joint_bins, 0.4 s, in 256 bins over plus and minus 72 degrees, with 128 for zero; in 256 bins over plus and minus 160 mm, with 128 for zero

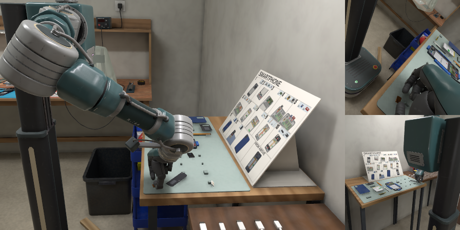R joints 71 81 -107 103 122 -59 -101, 326 -305 861, -6 0 -100, -23 97 1, 8, tips 17 30 107, 18 63 108, 7 43 74, -10 40 66, -22 39 60. Torso joints 766. Base. Camera 308 -979 1306, 9 94 -33, 100 -8 2

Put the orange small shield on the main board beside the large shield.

127 127 128 126 128 129 127 22 128 128 128 128 128 128 128 128 128 128 128 128 128 128 128 128 128 128 128
